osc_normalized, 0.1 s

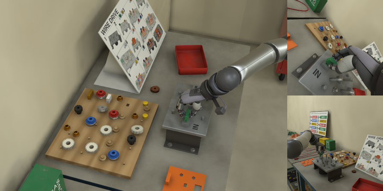R 440 -249 133, 4 -2 -100, 99 -15 5, 7, tips 12 29 104, 20 49 104, 5 48 105, -8 36 47. Base. Camera 503 636 1075, 7 -71 -70, -100 -10 1

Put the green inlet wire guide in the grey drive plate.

[0.000, 0.000, -0.002, 0.000, 0.000, 0.000, 1.00, 0.000, 0.000, 0.000, 0.000, 0.000, 0.000, 0.000, 0.000, 0.000, 0.000, 0.000, 0.000, 0.000, 0.000, 0.000]
